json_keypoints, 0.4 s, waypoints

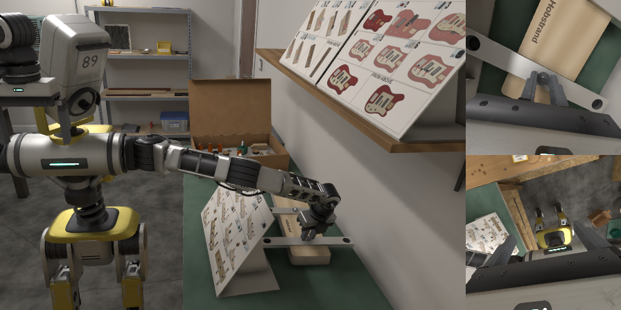R 278 22 512, 0 0 -100, 0 -100 0, 110. L 100 728 71, -30 -6 -95, -19 98 0, 24. Base. Camera 958 341 783, -90 12 -42, 12 99 4
{"right": {"points": [278.3, 21.5, 632.0, 278.4, 86.5, 512.1, 278.2, -43.5, 512.0]}, "left": {"points": [136.4, 735.1, 185.2, 96.1, 749.6, 71.0, 104.3, 706.7, 71.1]}, "base": [0.0, 0.0, 0.000]}

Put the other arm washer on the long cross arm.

{"right": {"points": [278.4, 21.5, 632.0, 278.4, 86.6, 512.0, 278.3, -43.4, 512.0]}, "left": {"points": [136.0, 735.0, 177.0, 96.2, 749.1, 62.7, 104.2, 707.3, 62.7]}, "base": [-0.2, 0.0, 0.000]}
